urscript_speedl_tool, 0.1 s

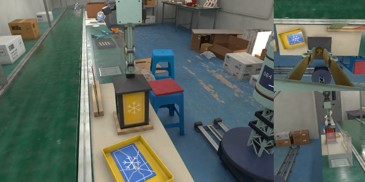R -32 275 692, 0 100 0, -11 0 99, 39. Base. Camera 551, -1 49 87, 100 2 0

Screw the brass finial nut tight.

speedl(in_tool([0.000, 0.000, 0.000, 0.00, 0.00, 0.00]), a=5)
rq_move(255)
set_base([0.000, 0.000, 0.00])
